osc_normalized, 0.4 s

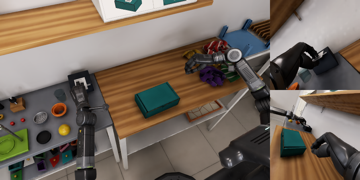R 564 -232 154, 15 50 -85, 54 68 49, 0, tips 15 41 124, 23 50 125, 7 50 125, -9 42 61, -21 40 55. L 757 312 79, 76 -5 -64, -64 4 -77, 11, tips 15 -34 125, 24 -61 126, 6 -61 126, -10 -40 66, -21 -39 60. Base. Camera 135 305 833, 53 -27 -81, -44 -90 1

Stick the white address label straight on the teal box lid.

[-0.002, -0.001, 0.001, 0.000, 0.000, 0.000, 0.99, 0.000, 0.000, 0.000, 0.000, 0.000, 0.000, 0.000, 0.000, 0.000, 0.000, 0.000, 0.000, 0.000, 0.000, 0.000, 0.000, 0.000, 0.000, 0.000, 0.000, 0.000, 1.00, 0.000, -0.032, 0.000, 0.000, 0.033, 0.001, 0.000, 0.012, -0.004, 0.000, 0.000, 0.000, 0.000, 0.000, 0.000, 0.000, 0.000, 0.000]
